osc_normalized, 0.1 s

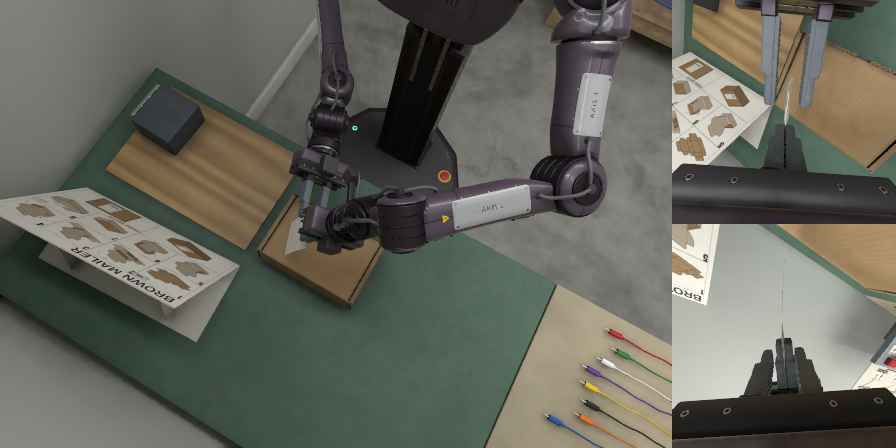R 502 -13 1008, 94 34 -1, -30 81 -50, 24. L 546 6 1013, 17 -47 -86, -30 81 -50, 0. Base. Camera 773 167 1974, -27 -13 -95, -51 86 3

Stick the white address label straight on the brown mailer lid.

[-0.044, -0.045, -0.020, -0.016, 0.049, 0.035, 0.56, 0.000, 0.000, 0.000, 0.000, 0.000, 0.000, 1.00, 0.000, 0.000, 0.000]
